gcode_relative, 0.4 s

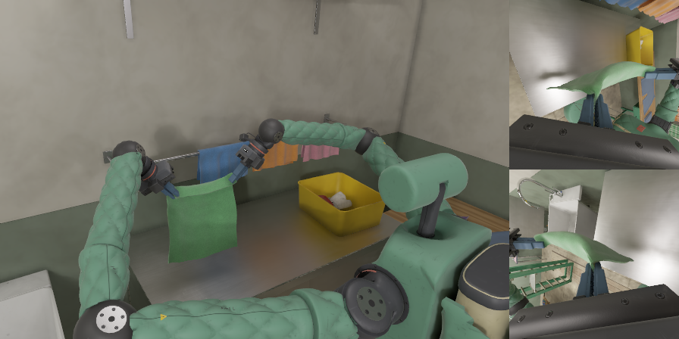R 677 168 395, 20 61 -76, 30 -78 -55, 3. L 703 382 394, 5 -64 -77, -48 -69 54, 4. Base. Camera -270 881 948, 70 -59 -40, -64 -77 3

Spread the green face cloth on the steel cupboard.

T1 G91 G1 X30.5 Y-62.7 Z-9.0 A-0.5 B-0.9 C-0.1 S0.0
T2 G91 G1 X31.2 Y-62.8 Z-8.8 A-0.3 B-0.7 C0.1 S0.0
